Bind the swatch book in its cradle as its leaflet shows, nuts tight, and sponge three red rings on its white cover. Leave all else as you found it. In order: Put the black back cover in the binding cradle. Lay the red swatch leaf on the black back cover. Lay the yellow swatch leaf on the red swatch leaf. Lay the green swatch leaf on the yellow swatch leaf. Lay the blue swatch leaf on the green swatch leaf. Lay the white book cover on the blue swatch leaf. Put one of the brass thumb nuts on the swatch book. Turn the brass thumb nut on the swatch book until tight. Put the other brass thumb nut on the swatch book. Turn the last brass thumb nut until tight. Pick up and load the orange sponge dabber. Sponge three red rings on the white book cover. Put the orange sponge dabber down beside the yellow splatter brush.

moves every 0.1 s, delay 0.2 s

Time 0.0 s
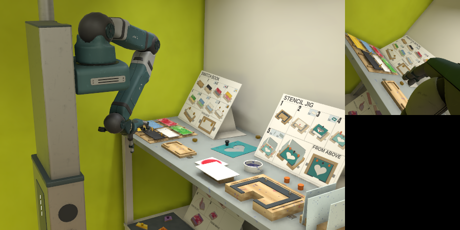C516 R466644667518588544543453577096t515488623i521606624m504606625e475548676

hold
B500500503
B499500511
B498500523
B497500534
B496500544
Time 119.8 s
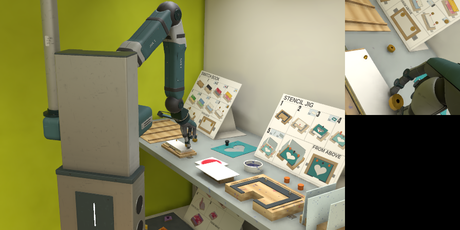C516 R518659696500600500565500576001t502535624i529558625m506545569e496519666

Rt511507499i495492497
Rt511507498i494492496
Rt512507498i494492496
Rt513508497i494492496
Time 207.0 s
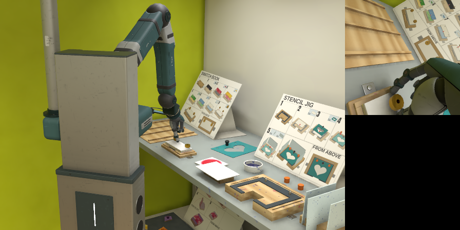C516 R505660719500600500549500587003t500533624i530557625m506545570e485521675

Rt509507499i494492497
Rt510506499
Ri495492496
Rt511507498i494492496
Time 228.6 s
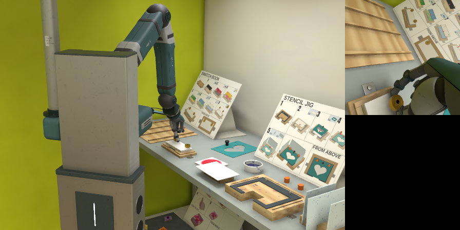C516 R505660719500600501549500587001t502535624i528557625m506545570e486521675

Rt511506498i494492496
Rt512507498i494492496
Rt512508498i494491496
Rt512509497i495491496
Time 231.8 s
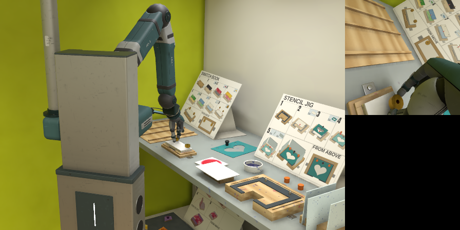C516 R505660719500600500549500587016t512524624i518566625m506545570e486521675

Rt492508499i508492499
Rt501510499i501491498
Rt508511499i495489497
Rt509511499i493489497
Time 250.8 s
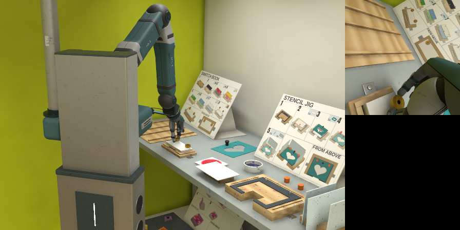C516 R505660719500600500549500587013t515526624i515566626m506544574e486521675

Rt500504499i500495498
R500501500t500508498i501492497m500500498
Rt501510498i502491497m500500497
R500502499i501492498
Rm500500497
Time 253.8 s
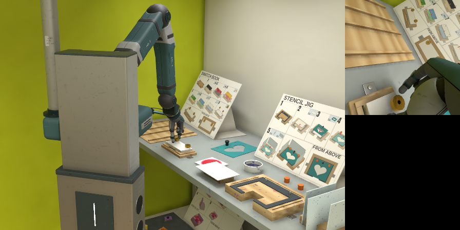C516 R505660719500600500549500587026t515517624i515573625m506543571e486521676

R501488499t500494500i499506500
R504478496500502500500t500493500
R515481483500506500500t500496500i500505500
R526490471500509500500
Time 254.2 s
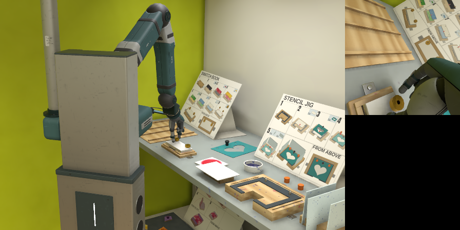C516 R505657718500600500549500587028t515516624i515576625m506543574e485517672

R533495465500511500500
R536498461499513500500
R537499460500514500500
R537499460500513500500
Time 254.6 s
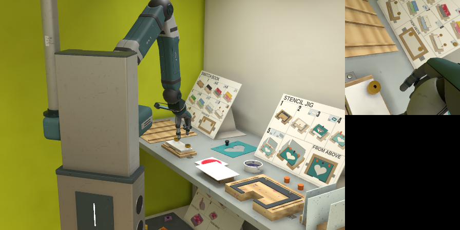C516 R516653706499600500561500579033t515514624i515579625m506543574e491514664

R537499460499513500500
R537499459500514500500
R537499459500514499500
R537499459499513499500
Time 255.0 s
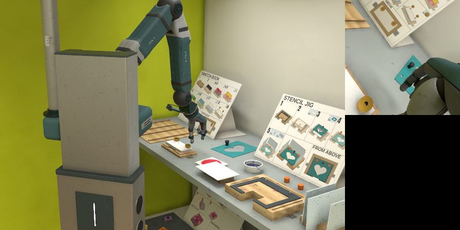C516 R531652689499600500576501565032t515514624i515579625m506543574e500513655

R537499459499513500500
R537499458500514500500
R537499458500513499500
R537499458499512499500
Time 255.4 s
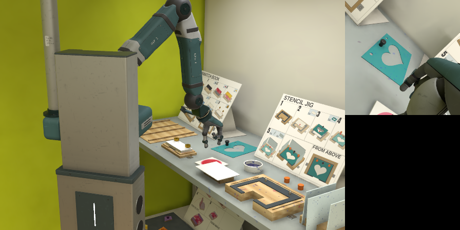C516 R546652672499600500588501548032t515514624i515579625m506543574e507513644

R537499458499512500500
R537499459500512500500
R536499459500512500500
R536498458500511499500
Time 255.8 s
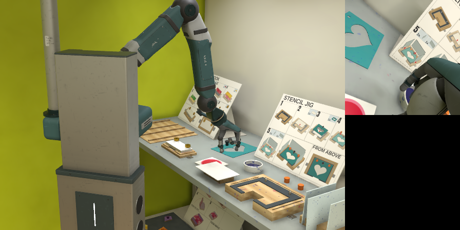C516 R562651655499600500595501530032t515514624i515579625m506543574e513514633

R536498458499510499500
R535499459499510500500
R536499459500509500500
R535499459500509499500
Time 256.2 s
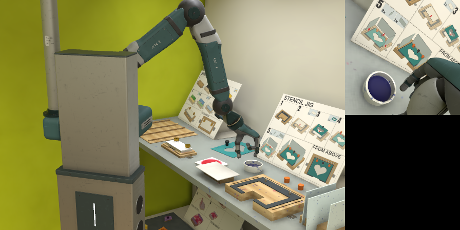C516 R577651637499600500599500514032t515514624i515579625m506543574e517517623

R535499459500509499500
R535498459499508500500
R535498459499507500500
R534499460500507499500
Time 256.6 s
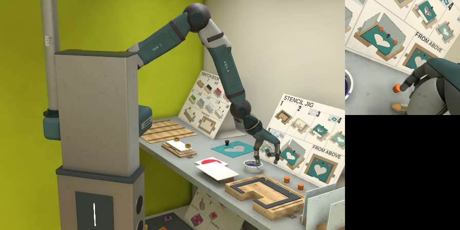C516 R593650620499600501600501500032t515514624i515579625m506543574e521521615

R534498460500507499500
R534498460500507499500
R535499460500506499500
R535499461499505500500
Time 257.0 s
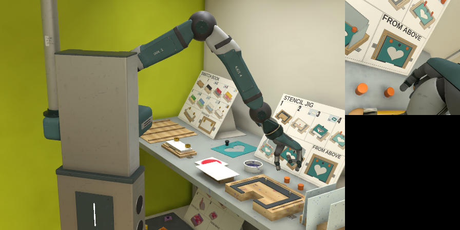C516 R608650603499600500599501489032t515514624i515579625m506543574e525528607

R536499463499505500500
R536499467500504499500
R532499478
R525499490500501499500
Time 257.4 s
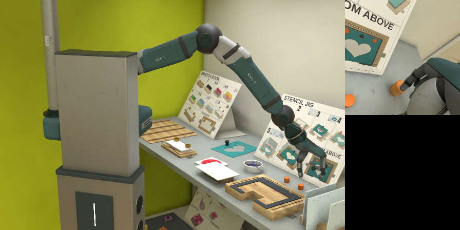C516 R623649586499600500598501481032t515514624i515579625m506543574e530540600

R514500497
hold
hold
R500499500
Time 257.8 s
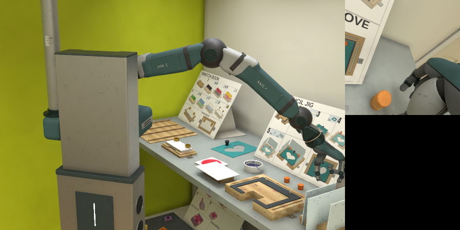C516 R632649582499600500598501480032t515514624i515579625m506543574e532547599

R501501501
R507508503500499500500
R512516506500498500500
R510521506
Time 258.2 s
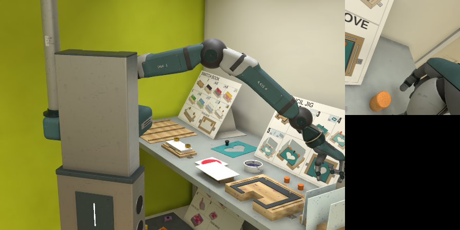C516 R633650582500600500598500480032t515514624i515579625m506543574e533549599

R505521503500499499500
R501520501
R500518500
R501511500
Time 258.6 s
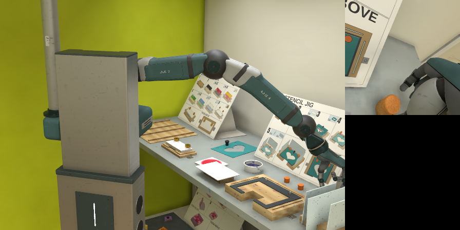C516 R636659584500600500598500482032t515514624i515579625m506543574e535558599

hold
hold
R499499500500500500500t500507500i500494500
Rt500513500i500488500
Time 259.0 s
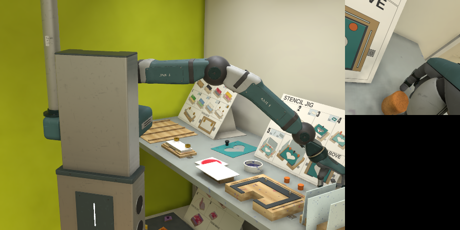C516 R637662584500600500598500482032t515514624i515579625m506543574e535561599

Rt500513500i500488500
Rt500511500i500488500
R500500500t500510500i500494500
Rt500503500i500494500
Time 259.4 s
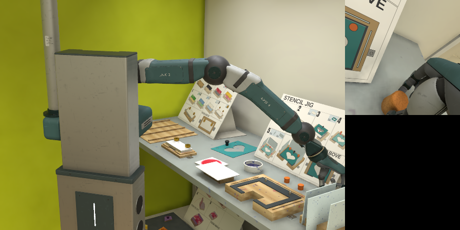C516 R636662584500600500598500482016t515525624i515569626m506543574e535561599

Rt500504500i500494500
Rt500502499i500495499
Rt501509498i502490497m500500499
Rt501515496i502485495m500500497
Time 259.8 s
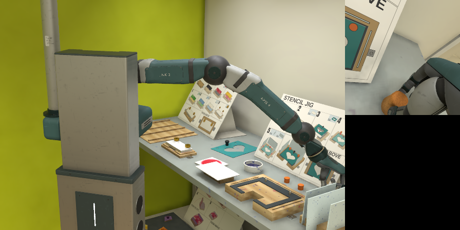C516 R637662584500600500598500482010t515529625i515564626m507543574e535561599

Rt501516496i502485495
Rm500500497
Rm500500497
Rm500500497
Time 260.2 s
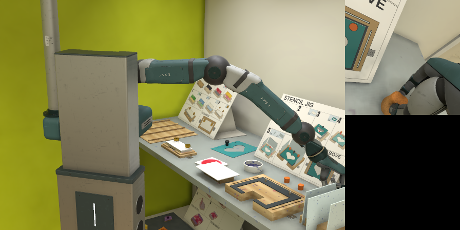C516 R637662584500600500598500482001t515535624i516557624m507544571e535561599

Rm500500497
R500498500t501509497i501491497m500500497
R500488500t501508498i501492498m500500497
R499476500t501507498i501493498m500500497
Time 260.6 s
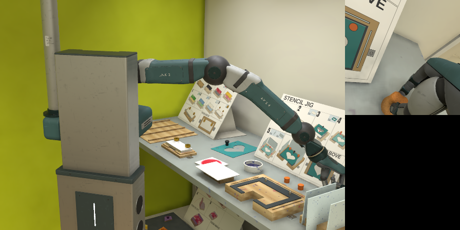C516 R637662584500600500598500482000t515535624i516557624m507544568e535560599

R494468501i501493498m500500497
R486468503t501505499i501495499m500501498
R471479508t501504499i501496499
R458491514t501503499i501497499m500500501
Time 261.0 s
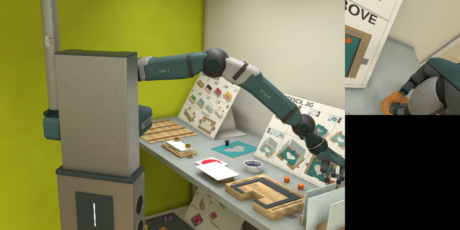C516 R635652584501600500598499482001t515535624i516558625m507544564e533548600

R454497521500498501500t500503499m500499503
R455499528500496501500t500502499i500497499m500499504
R457500532500495501500t500503500m500500504
R458501534500495501500i500497500m500500504
